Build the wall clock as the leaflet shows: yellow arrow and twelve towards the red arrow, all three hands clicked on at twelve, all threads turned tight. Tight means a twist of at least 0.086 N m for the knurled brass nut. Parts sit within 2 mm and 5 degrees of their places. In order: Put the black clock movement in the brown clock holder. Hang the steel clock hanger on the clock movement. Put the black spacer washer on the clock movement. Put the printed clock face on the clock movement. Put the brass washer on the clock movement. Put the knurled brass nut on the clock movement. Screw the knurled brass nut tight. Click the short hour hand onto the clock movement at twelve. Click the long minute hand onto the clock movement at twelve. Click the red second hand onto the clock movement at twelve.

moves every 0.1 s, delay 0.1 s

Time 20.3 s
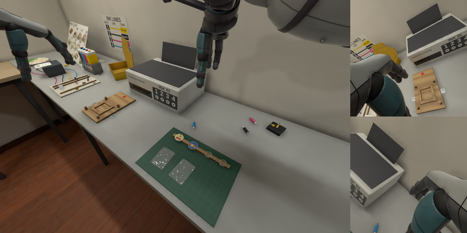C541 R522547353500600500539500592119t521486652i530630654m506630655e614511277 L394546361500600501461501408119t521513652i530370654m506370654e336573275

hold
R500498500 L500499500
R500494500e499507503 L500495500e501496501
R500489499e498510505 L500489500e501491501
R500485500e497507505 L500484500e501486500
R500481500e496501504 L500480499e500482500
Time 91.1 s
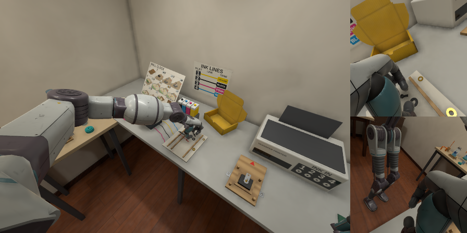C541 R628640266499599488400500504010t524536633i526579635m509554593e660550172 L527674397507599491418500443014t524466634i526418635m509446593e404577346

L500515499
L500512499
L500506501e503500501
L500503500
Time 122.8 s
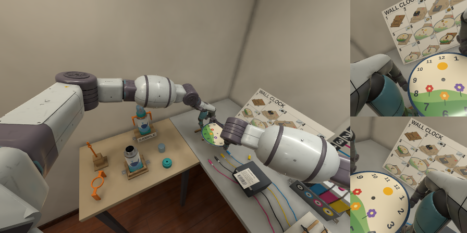C541 R571648360494599513583498556025t519526653i522590655m509554591e637582261 L544647397507599491417500444028t522475653i522409655m509446593e414565352

R521500468500485501500t503502500i500497500m500500496e529487452 L507500450499486500500e495510497
R517502475500487501500t503498501i500501500m500500496e521489460 L507500459500488500500e499511497
R509501486t503498501i500501500m500500496 L505500475500493500500t504496500e501507499
Rt503497501i500502500m500501498
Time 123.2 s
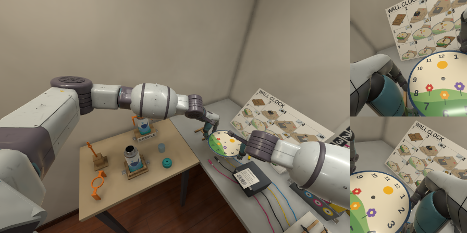C541 R581647346491599511569498572019t519530652i522586654m509554585e650577240 L547646377509599492431501428027t522475653i522409654m509446593e411569351

R498501500m500501501
R498500502500499500500t503498500i500501500m500500503
Ri500501500m500500503 Li500502500
Rt502499500m500500503 Lt503498500
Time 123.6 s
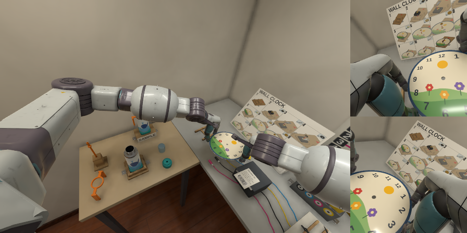C541 R581647345490599511568498573023t519528653i522589654m509554586e651577239 L547647375509599492431500427026t522474654i522410654m509446593e411569350

R499499499m500500503
Rt502499500 B498498499
Rm500500502 L501500499t502498499 B496495498
Li500502500 B494492497
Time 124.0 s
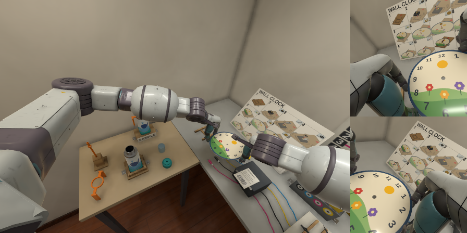C541 R581647345490599511568498573024t519527653i522590654m509554589e651577238 L547647375509599492431500427026t522474654i522410654m509446593e412569349

B491489495
Rm500500501 Lt502499500 B488486493
B486483492
B484480491
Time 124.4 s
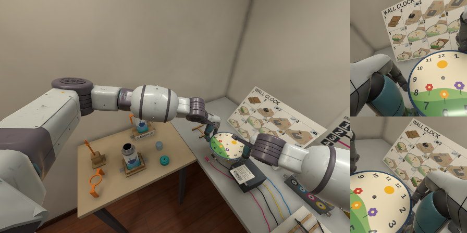C541 R581647345490599511568498573025t519527652i522590654m509554591e651577237 L547647375509599492431500427026t522474653i522410655m509446593e412569349

Lt501499500 B481477489
Rm500500499 B478474488
B476472487
B474470486
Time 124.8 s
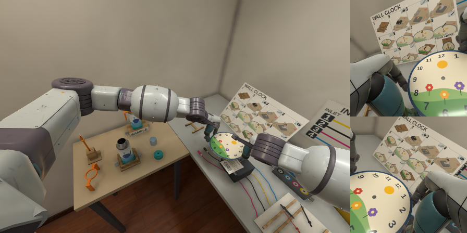C541 R581647345490599511568498573025t519526652i522590654m509554591e651577238 L547647375509599491431500427027t522475653i522410655m509446593e411569350

Rm500500499 B473468485
B471465484
Ri500499500 Li500501500 B470464483
B468462482
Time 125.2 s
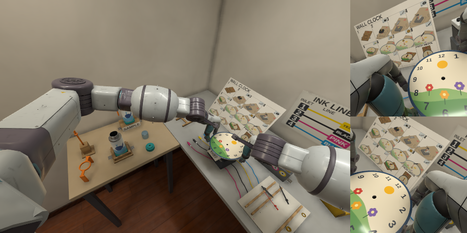C541 R581647345490599511568498573025t519526652i522590654m509554589e651577239 L547647375509599492432500427027t522475653i522410655m509446593e411569350

Lt501499500 B467461482
B466460482
B466460481
B465459481
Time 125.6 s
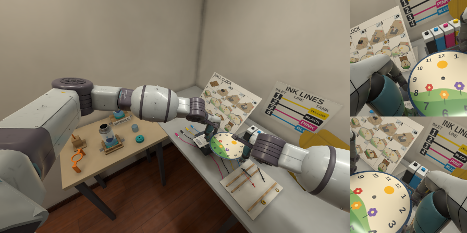C541 R581647345490599511568498573025t519526652i522589654m509554589e651577239 L547646375509599492432500427027t522475653i522409655m509446593e411569350

Ri500500501m500500501 B465458481
Rt502500501 B465458481
B465459480
Ri500500499 Lt500499501 B465460481
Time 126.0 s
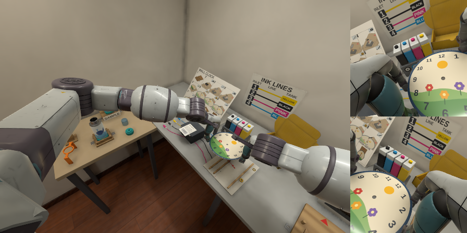C541 R581647345490599511568498573025t519526653i522590655m509554590e651577239 L547647375509599492432500427027t522475653i522409655m509446593e411569350

Rm500500501 B466460481
B467461482
Lt501499500 B468462482
B470464483
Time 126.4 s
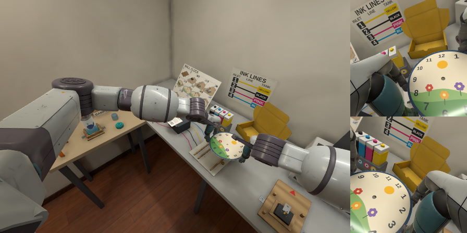C541 R581647345490599511568498573026t519526653i522590654m509554591e651577239 L547646375509599492432500427027t521475654i522409655m509446593e411569350

B471465484
Lt501499499 B473467485
B474470486
B476472487
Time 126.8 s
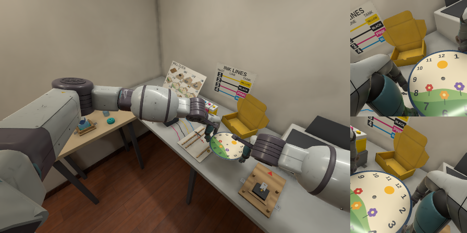C541 R581647345490599511568498573026t519526653i522590654m509554591e651577239 L547646375509599492432500427026t521474654i522409655m509446593e411569350

Lt501500500 B478474488
B481477490
B484480491
B486483492
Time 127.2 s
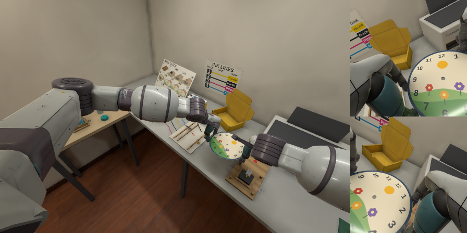C541 R581647345490599511568498573026t519526653i522590654m509554591e651577238 L547646375509599492432500427027t521475653i522409655m509446593e412569350

Lt502499500 B488486493
B491489495
B494492496
B496495498
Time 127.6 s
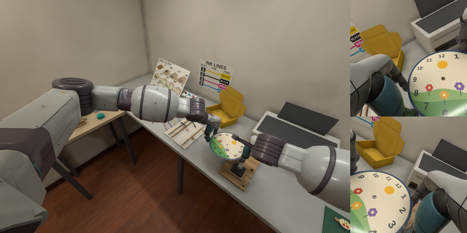C541 R581647345490599511568498573026t519526653i522590654m509554591e651577239 L547646375509599492432500427027t521475653i522409655m509446593e411569350

hold
hold
hold
hold
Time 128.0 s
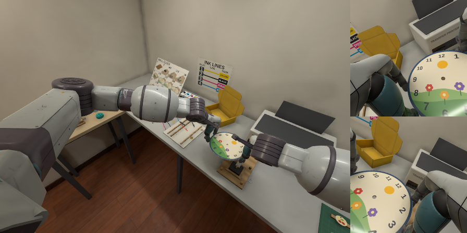C541 R581647345490599511568498573026t519526653i522590654m509554591e651577239 L547646375509599492432500427027t521475653i522409655m509446593e411569350

hold
hold
R505499492500495500500 L500499486500495500500
R511499483500490500500 L501499470500490500500
